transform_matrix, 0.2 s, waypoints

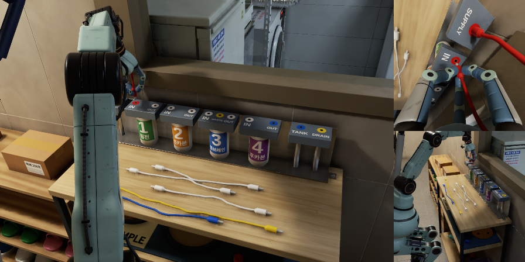R 580 261 201, 29 -3 -96, 96 0 29, 9, tips 0 -11 146, 11 6 146, -13 7 146. Base. Camera -277 -303 718, 76 31 -57, 34 -94 -5
matrix: 0.011 0.957 0.290 0.580 0.999 -0.001 -0.034 0.261 -0.033 0.290 -0.956 0.201; gripper: 0.009; thumb: 0.000 -0.011 0.146; index: 0.011 0.006 0.146; middle: -0.013 0.007 0.146
base: 0.000 0.000 0.000

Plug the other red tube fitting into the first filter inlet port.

matrix: 0.011 0.957 0.291 0.580 0.999 -0.001 -0.035 0.261 -0.033 0.291 -0.956 0.201; gripper: 0.000; thumb: 0.000 0.003 0.138; index: -0.008 -0.003 0.134; middle: 0.005 0.000 0.136
